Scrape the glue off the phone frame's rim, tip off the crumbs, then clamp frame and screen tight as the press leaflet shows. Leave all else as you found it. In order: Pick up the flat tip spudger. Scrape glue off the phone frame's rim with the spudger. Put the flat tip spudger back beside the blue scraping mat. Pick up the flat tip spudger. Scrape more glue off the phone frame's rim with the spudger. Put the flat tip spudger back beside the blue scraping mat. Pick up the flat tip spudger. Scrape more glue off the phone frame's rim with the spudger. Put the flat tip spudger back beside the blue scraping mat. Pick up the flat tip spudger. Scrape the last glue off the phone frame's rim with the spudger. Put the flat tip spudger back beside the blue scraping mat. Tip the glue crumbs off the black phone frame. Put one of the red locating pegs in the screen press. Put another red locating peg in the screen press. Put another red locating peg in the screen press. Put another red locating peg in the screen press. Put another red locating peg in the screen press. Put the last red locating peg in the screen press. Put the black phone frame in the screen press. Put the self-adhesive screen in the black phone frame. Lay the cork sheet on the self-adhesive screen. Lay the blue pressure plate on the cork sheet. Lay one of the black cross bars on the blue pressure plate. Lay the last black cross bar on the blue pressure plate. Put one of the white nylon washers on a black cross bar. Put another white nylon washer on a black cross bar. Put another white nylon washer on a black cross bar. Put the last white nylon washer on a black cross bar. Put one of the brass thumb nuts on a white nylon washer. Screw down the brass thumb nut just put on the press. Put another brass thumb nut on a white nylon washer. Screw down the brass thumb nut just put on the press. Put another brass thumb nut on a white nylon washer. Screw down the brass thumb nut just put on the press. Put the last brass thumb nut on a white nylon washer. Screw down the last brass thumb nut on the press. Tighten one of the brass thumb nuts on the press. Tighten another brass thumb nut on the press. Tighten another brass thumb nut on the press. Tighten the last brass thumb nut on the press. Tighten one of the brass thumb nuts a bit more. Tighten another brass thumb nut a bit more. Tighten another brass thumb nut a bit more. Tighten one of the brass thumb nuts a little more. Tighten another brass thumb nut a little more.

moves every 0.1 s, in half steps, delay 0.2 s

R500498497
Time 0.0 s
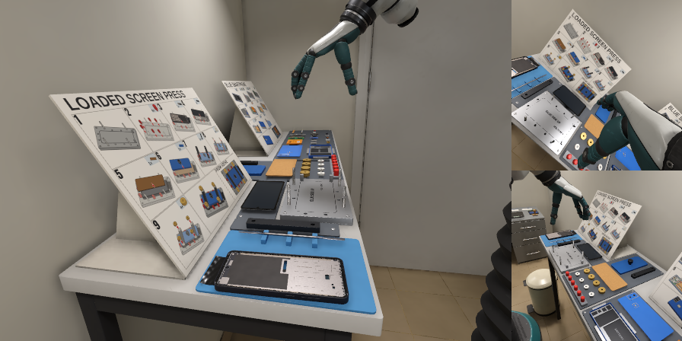C518 R537507399500600500400500506096t515488623i521606624m504606625r487607622l472604602e610409441

hold
Ri501500500r500489501l500498501
Ri502500500m501500500r500458494l502476507
Ri502500500m502500500r502437467l506446496
Rm502500500r503450448l507439468
Rl505462455
Rl501489465
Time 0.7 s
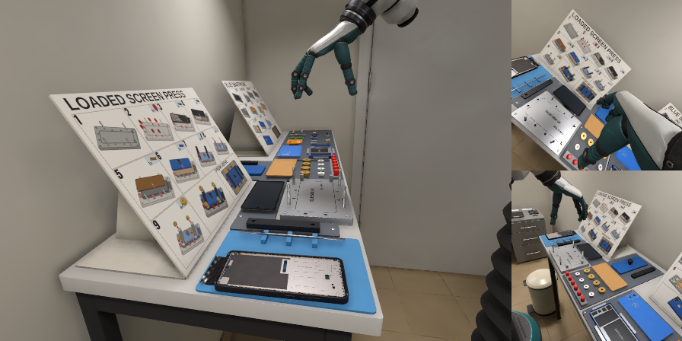C518 R537507399500600500400500506096t515488623i523605624m505606625r488562613l474576609e610409441

Rl500500486
Rr500501495l501500495
Rl501501497 B498502504
Rr500500498l501500498 B494506513
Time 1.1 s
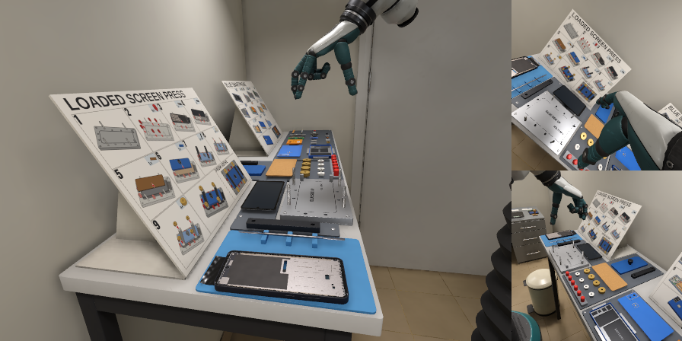C518 R537507399500600500400500506096t515488623i523606624m506606625r490539571l478538563e610409441

Rr500500499l500501499 B488511526
B482516539
B477520550
B473524559
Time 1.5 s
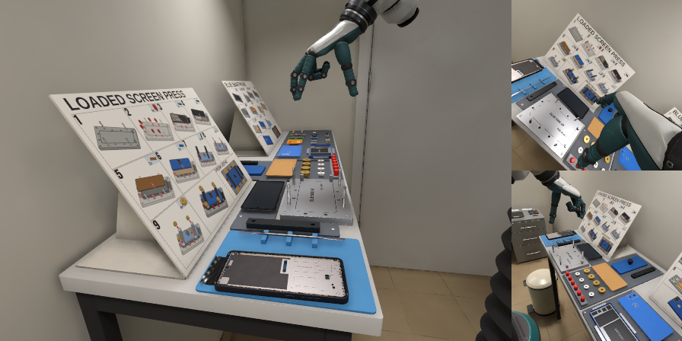C518 R536507393500600499400500502096t515488623i523606624m506606625r490540567l479538560e607409437

B469527566
B466529572
B465529574
B465529574
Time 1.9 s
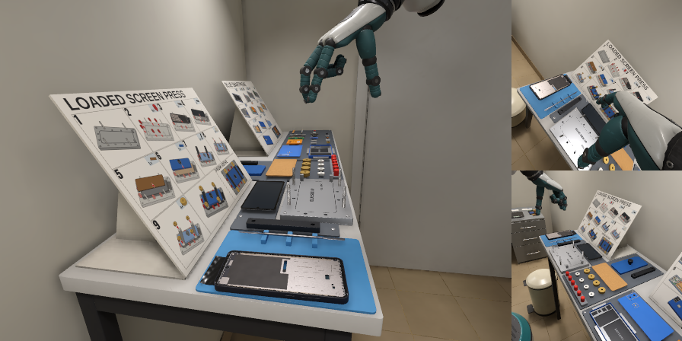C518 R537507363500600500401500484096t515488623i523606624m506606625r490540566l479539560e599409419

B466529572
B469528568
B472525561
B476521553
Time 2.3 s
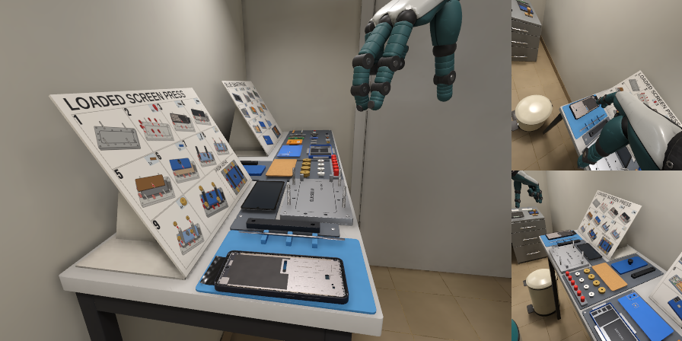C518 R546507326500600500407500462096t515488623i523606624m506606625r490540566l479539560e594409395

B481517542
B486512530
B492507517
hold
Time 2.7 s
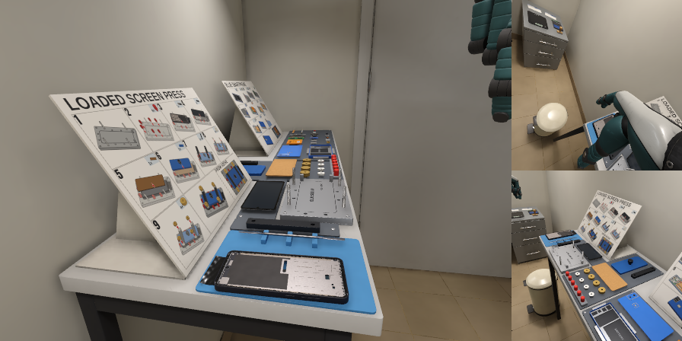C518 R558507301500600500415500448096t515488623i523606624m506606625r490540566l479539560e593410377

hold
hold
hold
hold
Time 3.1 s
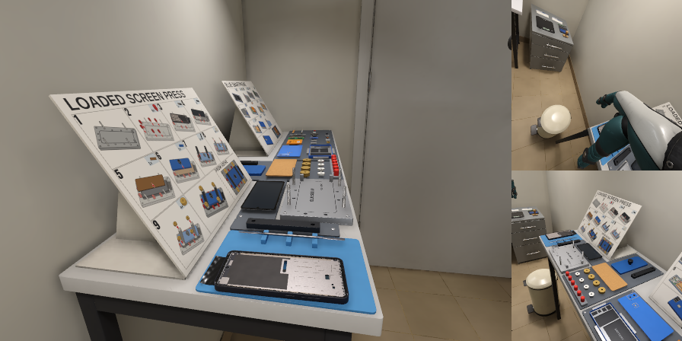C518 R560507297500600500416500445096t515488623i523606624m506606625r490540566l479539560e594410374

hold
hold
hold
hold
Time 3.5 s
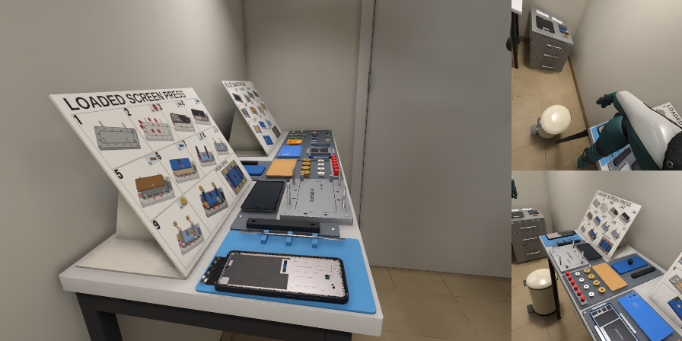C518 R560507297500600500416500445096t515488623i523606624m506606625r490540566l479539560e594409374

R501500499
R503508497e501514504
R503520497e500528506
R503534497e500542506
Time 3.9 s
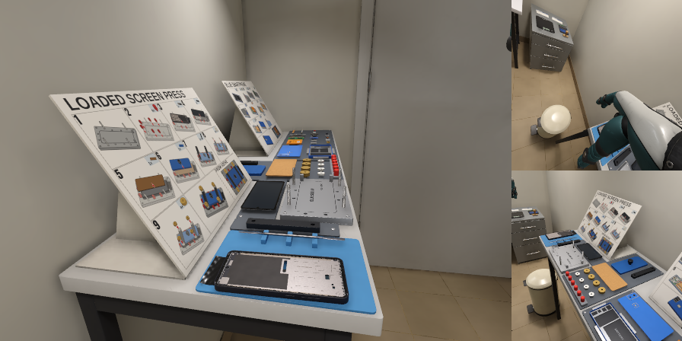C518 R560507297500600500416500445096t515488623i523606624m506606625r490540566l479539560e594409374

R500544497e498550504
R500550497e497554503
R500546497e498554507
R503540497e501552510
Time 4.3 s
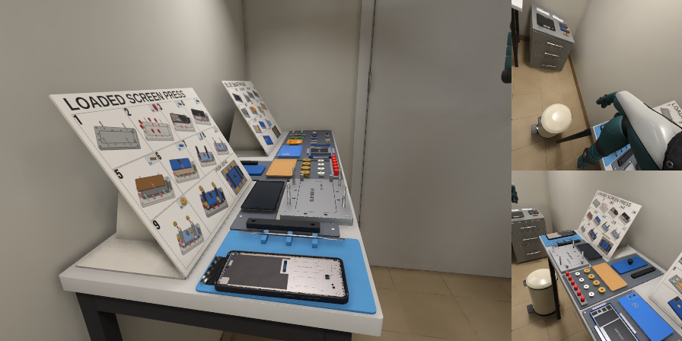C518 R560514297500600500416500445096t515488623i523606624m506606625r490540566l479539560e593416373

R503538497e501550510
R501534499e501550510
R501532499e502548511
R501532499e502548511
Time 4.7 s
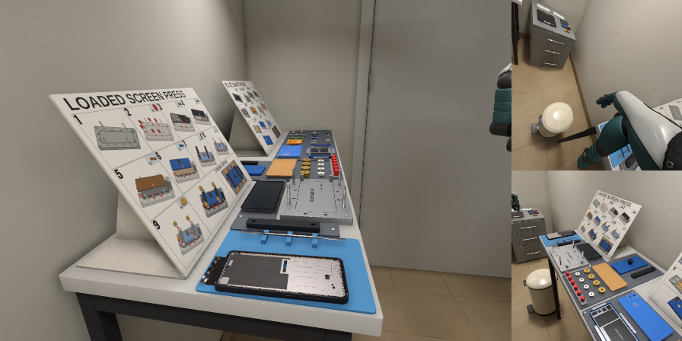C518 R560524297500600500416500445096t515488623i523606624m506606625r490540566l479539560e592426374

R503536497e500550508
R503536497e501552513
R501534499e502554514
R501536499e501552513
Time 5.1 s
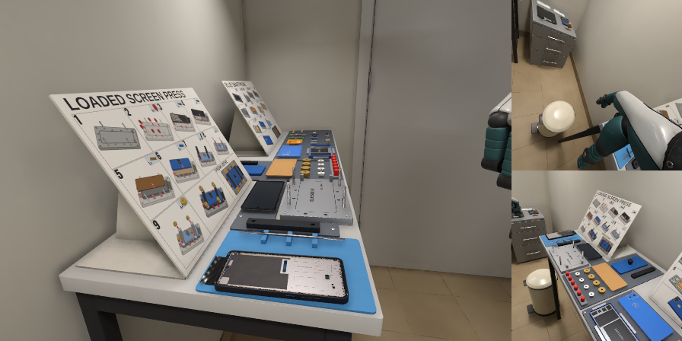C518 R560532297500600500416500445096t515488623i523606624m506606625r490540566l479539560e592436375

R501534499e501552513
R503532497e502554514
R503530497e505556517
R504526499e506560521
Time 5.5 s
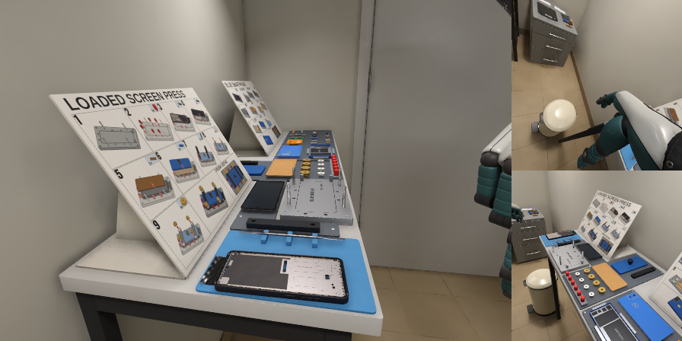C518 R560540297500600500416500445096t515488623i523606624m506606625r490540566l479539560e592446376

R501514499e509550522
hold
hold
hold
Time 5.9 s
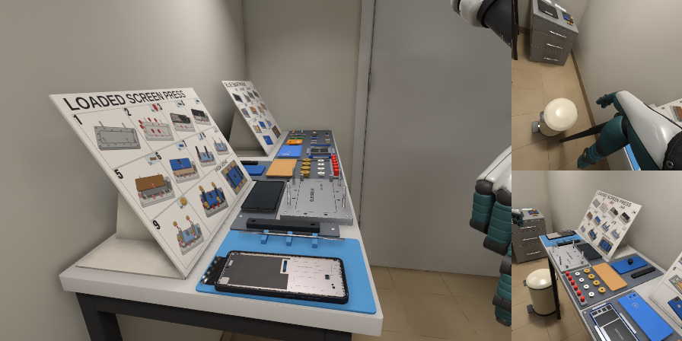C518 R560546297500600500416500445096t515488623i523606624m506606625r490540566l479539560e593457380

hold
hold
R478490515504500507500t500503501i500496501m500496500
R455482531509502513500t500512501i500485501m500488500
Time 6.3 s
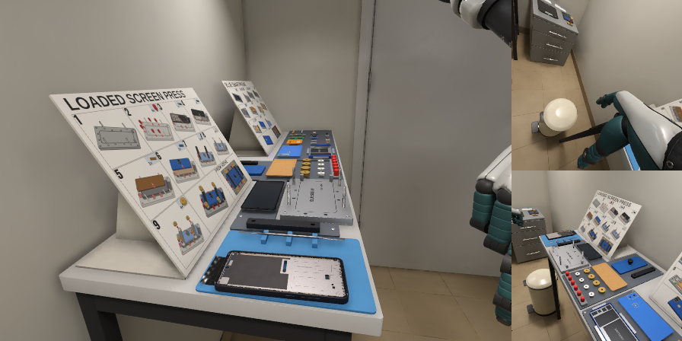C518 R560546297500600500416500445096t515488623i523606624m506606625r490540566l479539560e593457380

R437474544512504516500m500488500
R429472549513504518500t500512500i501489500m500488500
R425470558516502518500t500511500i501489500m500488500
R429472565518502516500t500513500i500488500m500488500
